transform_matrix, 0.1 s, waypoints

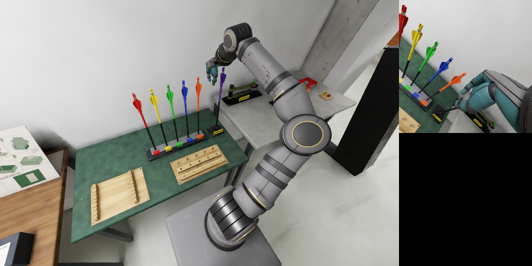R 506 -168 487, 1 -1 -100, 100 0 1, 8, tips 13 25 105, 13 54 106, 5 37 63. Base. Camera 9 125 825, 59 -28 -76, -43 -90 0
matrix: -0.004 1.000 0.011 0.506 1.000 0.004 -0.007 -0.168 -0.007 0.011 -1.000 0.487; gripper: 0.008; thumb: 0.013 0.025 0.105; index: 0.013 0.054 0.106; middle: 0.005 0.037 0.063
base: 0.000 0.000 0.000

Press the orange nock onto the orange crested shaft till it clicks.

matrix: -0.001 1.000 0.002 0.466 1.000 0.001 -0.001 -0.143 -0.001 0.002 -1.000 0.487; thumb: 0.013 0.024 0.105
base: -0.001 0.000 0.000
